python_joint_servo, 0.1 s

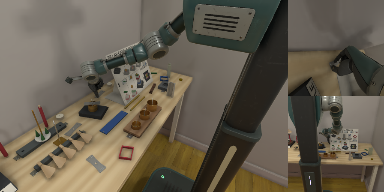R joints 40 5 -63 48 0 -79 88, 589 -88 17, -13 -15 -98, 74 -67 1, 3, tips 15 34 124, 15 61 126, 6 43 74, -10 40 66, -21 39 59. Torso joints 784. Base. Camera 0 478 530, 38 -75 -55, -87 -48 5
arm.servo_j([0.706, 0.090, -1.092, 0.846, 0.007, -1.383, 1.543])
arm.gripper.move(0.003)
arm.move_thumb(0.015, 0.034, 0.124)
arm.move_index(0.015, 0.061, 0.126)
arm.move_middle(0.006, 0.043, 0.074)
arm.move_ring(-0.010, 0.040, 0.066)
arm.move_little(-0.021, 0.039, 0.059)
torso.move(0.784)
base.move(0.000, 0.000, 0.000)

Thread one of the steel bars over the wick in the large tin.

arm.servo_j([0.689, 0.102, -1.094, 0.889, 0.008, -1.338, 1.602])
arm.move_thumb(0.015, 0.033, 0.124)
arm.move_index(0.015, 0.061, 0.125)
arm.move_middle(0.006, 0.043, 0.073)
